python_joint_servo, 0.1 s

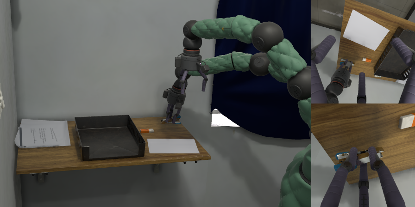R joints -6 62 8 41 -22 60 36, 769 -118 896, 19 4 -98, 39 92 11, 24. L joints -18 32 4 71 -19 80 23, 588 85 1118, 0 0 -100, 0 100 0, 102. Torso joints 181. Camera -119 1610 1591, 47 -83 -30, -86 -50 4
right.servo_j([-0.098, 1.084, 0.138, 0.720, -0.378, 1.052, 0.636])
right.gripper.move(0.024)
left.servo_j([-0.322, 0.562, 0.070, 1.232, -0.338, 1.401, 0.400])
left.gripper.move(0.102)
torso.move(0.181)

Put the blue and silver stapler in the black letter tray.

right.servo_j([-0.155, 1.048, 0.182, 0.761, -0.386, 1.042, 0.924])
right.gripper.move(0.010)
